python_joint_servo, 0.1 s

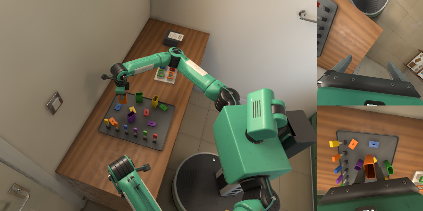R joints 90 57 -77 88 -91 103 38, 630 -406 1006, 0 0 -100, -13 -99 0, 27. L joints 109 29 -92 87 107 -98 60, 617 118 1092, 0 0 -100, 0 100 0, 110. Torso joints 569. Base. Camera 558 349 2052, -11 -54 -84, -99 11 6
right.servo_j([1.573, 0.993, -1.347, 1.535, -1.581, 1.792, 0.671])
right.gripper.move(0.027)
left.servo_j([1.909, 0.500, -1.611, 1.526, 1.861, -1.704, 1.040])
left.gripper.move(0.110)
torso.move(0.569)
base.move(0.000, 0.000, 0.000)

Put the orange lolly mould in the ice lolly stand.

right.servo_j([1.562, 1.117, -1.328, 1.636, -1.554, 1.806, 0.486])
right.gripper.move(0.000)
